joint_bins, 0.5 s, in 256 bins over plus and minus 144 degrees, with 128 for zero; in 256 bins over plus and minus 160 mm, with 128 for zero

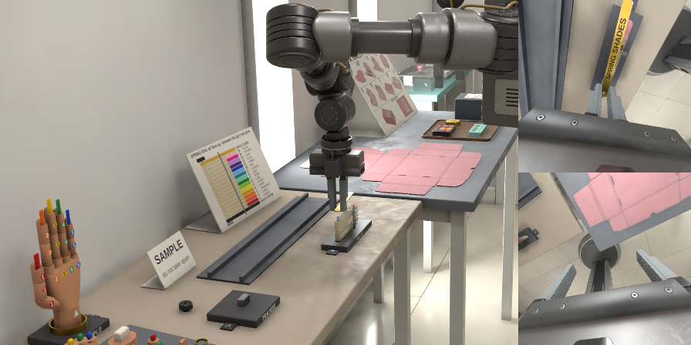R joints 139 17 -124 139 -45 20 -155, 356 -151 296, 0 0 -100, 0 -100 0, 110. L joints 100 45 -125 126 -63 -10 -85, 401 305 91, 0 0 -100, -95 -31 0, 11. Torso joints 766. Camera -531 1737 665, 60 -75 -28, -79 -61 -6

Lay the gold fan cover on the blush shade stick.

129 128 128 128 128 129 128 255 127 130 130 129 126 127 125 1 123
